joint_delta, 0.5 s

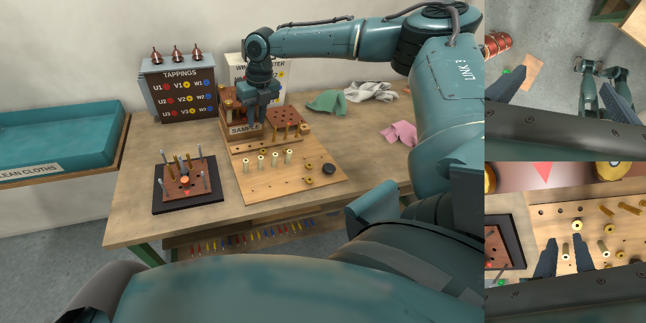R joints 106 52 -115 85 101 -79 36, 514 -327 146, -1 1 -100, -11 -99 -1, 24. L joints 0 115 17 117 120 -93 32, 332 365 313, 0 0 -100, 0 -100 0, 110. Torso joints 387. Base. Head -30 48. Camera 98 -40 513, 58 -34 -74, -50 -87 0

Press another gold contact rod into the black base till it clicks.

R468558504425483503352500 L500501500500501499500500 B500500500
